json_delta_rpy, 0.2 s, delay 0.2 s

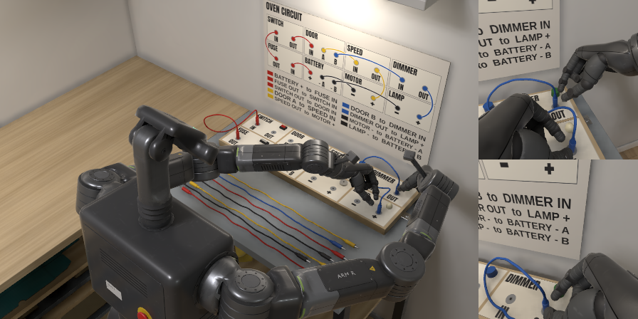R 732 -192 72, 0 60 -80, 100 0 0, 3, tips 17 34 125, 17 59 126, 7 44 67, -10 41 60, -22 41 54. L 635 -150 71, -1 -58 -82, -100 0 1, 3, tips 17 -34 125, 16 -59 125, 6 -44 67, -10 -42 59, -22 -40 54. Base. Camera -402 -664 1186, 54 53 -65, 67 -74 -5

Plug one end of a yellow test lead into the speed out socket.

{"right": {"position": {"x": -39.5, "y": -1.0, "z": 19.1}, "rotation": {"roll": -5.5, "pitch": -0.3, "yaw": -0.1}, "grip": 0.05, "middle": {"middle_x": 0.0, "middle_y": -1.6, "middle_z": 4.1}, "ring": {"ring_x": 0.1, "ring_y": 0.3, "ring_z": 1.8}, "little": {"little_x": -0.3, "little_y": -0.1, "little_z": 1.5}}, "left": {"position": {"x": -35.7, "y": 10.6, "z": 20.7}, "rotation": {"roll": 5.9, "pitch": -0.1, "yaw": 0.2}, "grip": 0.04, "middle": {"middle_x": 0.0, "middle_y": -0.4, "middle_z": 1.2}, "ring": {"ring_x": -1.0, "ring_y": 0.1, "ring_z": 1.6}, "little": {"little_x": 0.9, "little_y": 0.4, "little_z": 0.9}}}
